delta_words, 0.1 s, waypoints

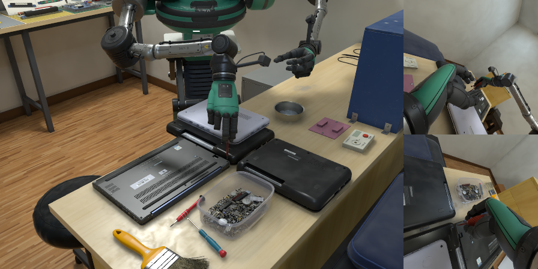R 57 482 804, -5 100 6, -1 6 -100, 9, tips 16 33 124, 24 58 125, 6 57 125, -10 43 56, -22 42 51. L 239 377 1041, -89 2 -46, -46 3 89, 42, tips 15 -18 124, 23 -75 126, 6 -75 125, -10 -40 66, -21 -39 60. Base. Camera 584, -1 51 86, 100 2 0

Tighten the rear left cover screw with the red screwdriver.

R left 1 up 1 near 1 ccw 28 close 9t501516495i498493498m500491496r500500500l500500500 L down 1 open 1t500500500i500500500m500500500r500500500l500500500 B500500500
